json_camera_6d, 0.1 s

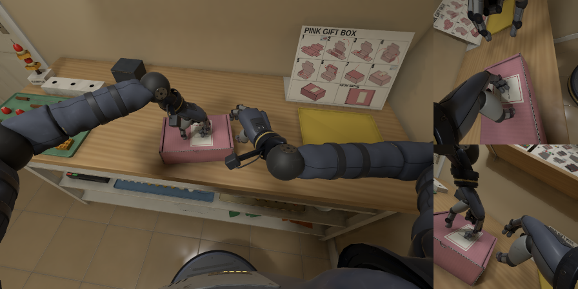R 60 -51 572, -23 7 97, -17 -99 3, 44, tips 15 17 125, 24 76 126, 6 76 125, -10 40 66, -21 39 60. L -78 -33 650, -14 62 77, -90 24 -36, 43, tips 14 -17 124, 24 -76 125, 6 -75 125, -10 -40 66, -21 -39 60. Base. Head -8 54. Camera 603, 0 -59 -81
{"right": {"position": [0.060, -0.051, 0.572], "rotation": [-0.958, 0.155, -0.242, -0.168, -0.985, 0.033], "gripper": 0.044, "thumb": [0.015, 0.017, 0.125], "index": [0.024, 0.076, 0.126], "middle": [0.006, 0.076, 0.125], "ring": [-0.010, 0.040, 0.066], "little": [-0.021, 0.039, 0.060]}, "left": {"position": [-0.078, -0.033, 0.650], "rotation": [0.409, 0.744, -0.528, -0.902, 0.244, -0.356], "gripper": 0.043, "thumb": [0.014, -0.017, 0.124], "index": [0.024, -0.076, 0.125], "middle": [0.006, -0.075, 0.125], "ring": [-0.010, -0.040, 0.066], "little": [-0.021, -0.039, 0.060]}, "base": [0.000, 0.000, 0.000], "head": [-0.140, 0.944]}

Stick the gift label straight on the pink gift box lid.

{"right": {"position": [0.100, -0.076, 0.574], "rotation": [-0.944, 0.163, -0.289, -0.216, -0.963, 0.162], "gripper": 0.044, "thumb": [0.015, 0.017, 0.125], "index": [0.024, 0.076, 0.126], "middle": [0.006, 0.076, 0.125], "ring": [-0.010, 0.040, 0.066], "little": [-0.021, 0.039, 0.060]}, "left": {"position": [-0.077, -0.019, 0.644], "rotation": [0.412, 0.737, -0.536, -0.898, 0.230, -0.374], "gripper": 0.044, "thumb": [0.014, -0.017, 0.124], "index": [0.024, -0.077, 0.125], "middle": [0.006, -0.077, 0.126], "ring": [-0.010, -0.040, 0.066], "little": [-0.020, -0.039, 0.060]}, "base": [0.000, 0.000, -0.001], "head": [-0.141, 0.943]}
